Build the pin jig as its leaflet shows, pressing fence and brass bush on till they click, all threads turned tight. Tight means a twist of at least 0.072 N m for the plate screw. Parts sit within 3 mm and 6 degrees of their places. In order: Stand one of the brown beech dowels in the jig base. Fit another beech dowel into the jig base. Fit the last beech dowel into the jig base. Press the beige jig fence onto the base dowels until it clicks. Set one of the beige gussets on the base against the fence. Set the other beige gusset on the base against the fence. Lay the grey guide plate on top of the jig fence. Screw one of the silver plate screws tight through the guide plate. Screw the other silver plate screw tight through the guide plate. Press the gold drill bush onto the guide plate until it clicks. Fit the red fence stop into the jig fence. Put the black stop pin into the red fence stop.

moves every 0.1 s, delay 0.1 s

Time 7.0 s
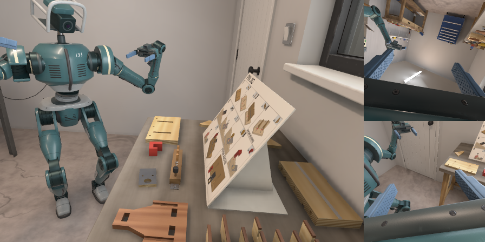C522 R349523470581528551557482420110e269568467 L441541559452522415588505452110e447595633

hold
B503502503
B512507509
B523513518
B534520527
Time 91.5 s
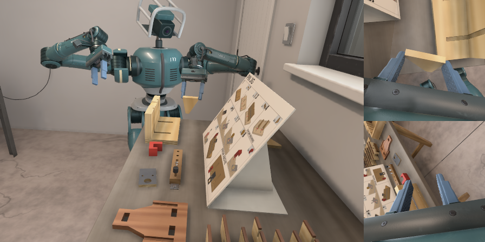C522 R423551467519571432424554535045e347541528 L512573493485590458406500534069e585543546

L511504496504481524500
L510504497508483523500
L509504498512484524500
L509504498513484524500
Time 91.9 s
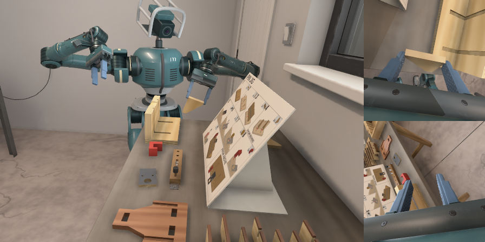C522 R423551467519571432424554535045e347541528 L517574491462585463409459501069e593553557

L509504498513485524500e508509518
L509503498514485524500e507510517
L510503498514484524500e506512517
L510503499515485523500
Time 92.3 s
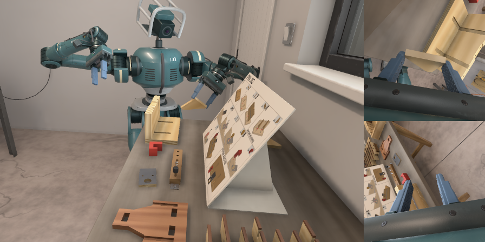C522 R423552467519571432424554535045e347541528 L522576489441575469432434469069e597558565

L509502499517486522500
L509503500521489519500
L509503501525493516500
L509502502527494515500
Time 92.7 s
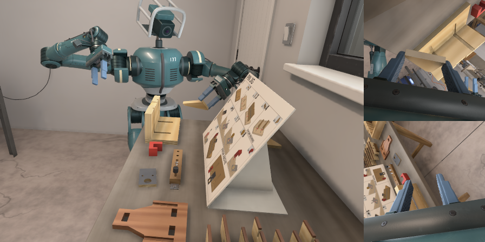C522 R423551467519571432424554535045e347541528 L526577489427565478457432441069e597561567

L509502502527494515500
L509502502526494516500
L509501501527494516500
L509501500527494515500
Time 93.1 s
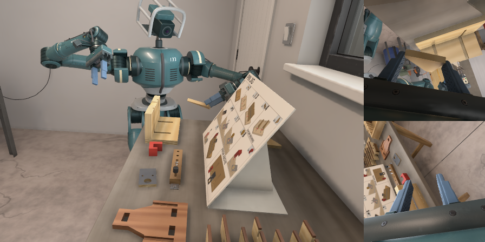C522 R423551467519571432424554535045e347541528 L530578490415552497476455414069e595564564

L509501500525495514500e497503495
L508501501521496512500e498502496
R502500501 L506500500515497508500e498504497
R514498503501497498500 L502500500508498504500
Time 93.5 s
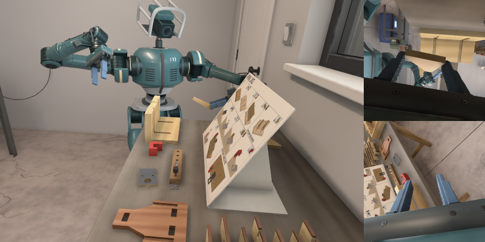C522 R424552467519571432424554535045e348541527 L534578489406534507489488401069e594567561

R529496507502494496497
R544495511503490493500e514485484
R556495515504487491496e519483480
R561497517504486491500e523484477
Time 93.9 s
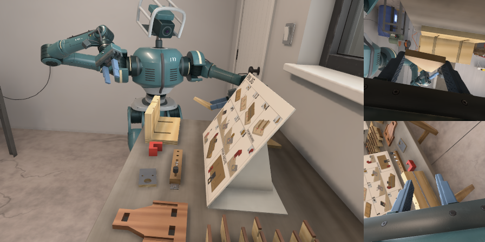C522 R438550470532571437424559528040e351537523 L534578489406532507490490401069e593567561

R564501518504485490500e526487476
R564504518504485489500e527491476
R564508518504485489496e529496475
R563512517503485490500e532499475
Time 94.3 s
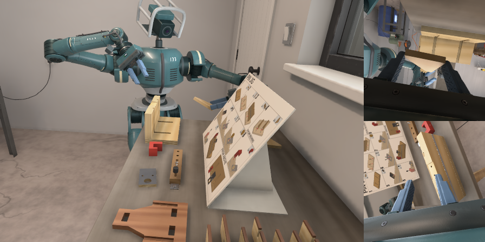C522 R466551477554568451429568516037e362531512 L534578489406533507490490401069e593567561

R562515517503485490500e533503475 L501500500500500501500
R560518518503485489500e534509476
R559521518503486489500e535515476
R556523517503486489500e536520478
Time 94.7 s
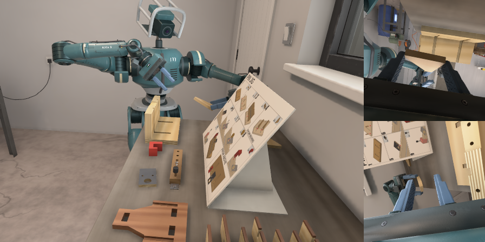C522 R497559484575559470439579503036e380534497 L534578489405532507490490401069e593567561

R551523515503487489500e534522482
R540520512502489491500
R529515509501492494500
R515508504
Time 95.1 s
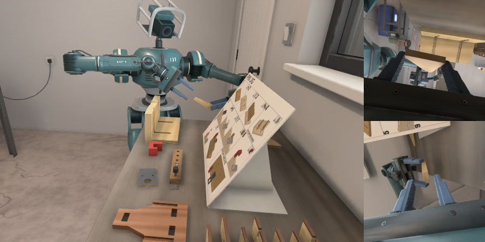C522 R514566489585550484449586497036e391540492 L534578489405532507490490401069e593567561

R504503501500499499500
hold
hold
R506505501501500498500
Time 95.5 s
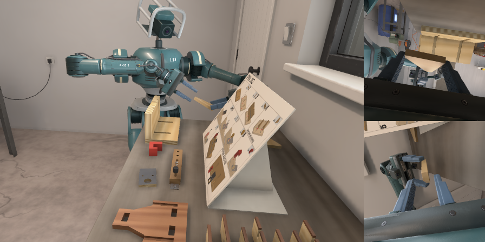C522 R516568490586548486451587497036e394543490 L534578489405532507490490401069e593567561

R512510503501500497500
R515511502
R515509500
R514508500
